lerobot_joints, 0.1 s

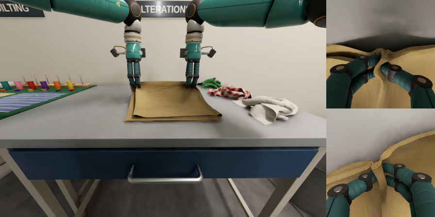R joints 105 38 -55 62 76 -100 -136, 640 -111 833, 0 0 -100, -100 0 0, 1, tips 0 -9 143, 12 9 145, -12 10 145. L joints 113 41 -72 62 -91 92 46, 640 108 834, 0 1 -100, 100 1 0, 0, tips 0 7 143, 12 -8 144, -12 -8 145. Torso joints 360. Base. Head 0 23. Camera 185 0 917, 92 0 -39, 0 -100 0
{"right_j1.pos": 105.2, "right_j2.pos": 38.3, "right_j3.pos": -54.9, "right_j4.pos": 62.5, "right_j5.pos": 75.6, "right_j6.pos": -100.0, "right_j7.pos": -135.6, "right_grip.pos": 1, "right_thumb_x.pos": 0.0, "right_thumb_y.pos": -8.8, "right_thumb_z.pos": 142.9, "right_index_x.pos": 11.5, "right_index_y.pos": 9.0, "right_index_z.pos": 145.2, "right_middle_x.pos": -11.5, "right_middle_y.pos": 10.3, "right_middle_z.pos": 145.1, "left_j1.pos": 112.9, "left_j2.pos": 41.3, "left_j3.pos": -71.8, "left_j4.pos": 62.2, "left_j5.pos": -91.2, "left_j6.pos": 91.7, "left_j7.pos": 46.0, "left_grip.pos": 0, "left_thumb_x.pos": 0.0, "left_thumb_y.pos": 7.1, "left_thumb_z.pos": 142.7, "left_index_x.pos": 11.5, "left_index_y.pos": -7.5, "left_index_z.pos": 144.4, "left_middle_x.pos": -11.5, "left_middle_y.pos": -8.2, "left_middle_z.pos": 144.6, "t1.pos": 360.1, "forward.pos": 0.0, "left.pos": 0.0, "turn_left.pos": 0.0, "pan.pos": -0.1, "tilt.pos": 22.9}

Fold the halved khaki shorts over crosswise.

{"right_j1.pos": 106.6, "right_j2.pos": 38.5, "right_j3.pos": -54.3, "right_j4.pos": 62.1, "right_j5.pos": 76.1, "right_j6.pos": -101.6, "right_j7.pos": -135.8, "right_grip.pos": 0, "right_thumb_x.pos": 0.0, "right_thumb_y.pos": 12.0, "right_thumb_z.pos": 131.8, "right_index_x.pos": 11.5, "right_index_y.pos": -8.0, "right_index_z.pos": 137.3, "right_middle_x.pos": -11.5, "right_middle_y.pos": -6.6, "right_middle_z.pos": 137.3, "left_j1.pos": 114.4, "left_j2.pos": 41.4, "left_j3.pos": -71.4, "left_j4.pos": 61.7, "left_j5.pos": -90.5, "left_j6.pos": 93.3, "left_j7.pos": 45.8, "left_grip.pos": 0, "left_thumb_x.pos": 0.0, "left_thumb_y.pos": -12.3, "left_thumb_z.pos": 131.1, "left_index_x.pos": 11.5, "left_index_y.pos": 7.0, "left_index_z.pos": 136.7, "left_middle_x.pos": -11.5, "left_middle_y.pos": 7.0, "left_middle_z.pos": 137.0, "t1.pos": 360.1, "forward.pos": 0.0, "left.pos": 0.0, "turn_left.pos": 0.0, "pan.pos": -0.2, "tilt.pos": 22.9}
